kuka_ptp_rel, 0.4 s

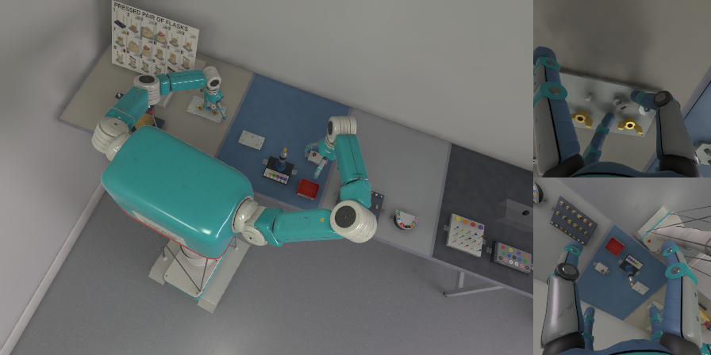R joints -16 134 30 112 -47 81 122, 338 -363 1281, 0 0 -100, 0 100 0, 126, tips 0 -73 123, 72 0 123, 0 72 123, -72 0 123. L joints 59 29 -67 55 -109 74 12, 547 221 875, -1 -1 -100, 91 -40 0, 35, tips 0 25 123, 96 0 109, 0 -24 123, -96 0 109. Torso joints 584. Base. Camera -293 -350 2419, 38 10 -92, 47 -88 10

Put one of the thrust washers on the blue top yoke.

L: PTP_REL {A1 -0.15, A2 -0.16, A3 -0.09, A4 -0.19, A5 -0.08, A6 -0.23, A7 -0.02}
L: GRIP(31.9)
L: SET_thumb({thumb_x 0.0, thumb_y -4.8, thumb_z -0.2})
L: SET_middle({middle_x 0.0, middle_y 4.2, middle_z -0.1})
